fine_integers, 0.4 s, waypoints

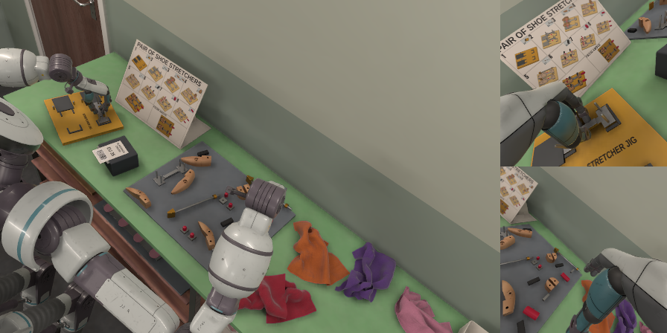R 466 -671 257, 0 0 -100, 100 0 0, 119, tips 21 -14 152, 30 130 154, 6 130 155. L 725 224 40, -3 1 -100, -84 55 3, 7, tips 21 -42 153, 34 -70 154, 8 -69 154. Base. Camera -287 -864 1303, 64 23 -74, 46 -88 13
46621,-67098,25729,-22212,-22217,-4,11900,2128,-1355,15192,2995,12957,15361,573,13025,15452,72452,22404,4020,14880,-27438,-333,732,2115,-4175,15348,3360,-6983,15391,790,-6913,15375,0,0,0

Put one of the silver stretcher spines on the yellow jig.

46644,-67093,25730,-22212,-22216,-1,11900,2124,-1353,15192,2996,12954,15362,572,13023,15453,72440,22415,4390,14864,-27438,-369,42,2498,-7040,14324,3098,-5702,14895,792,-5694,14797,3,13,-2
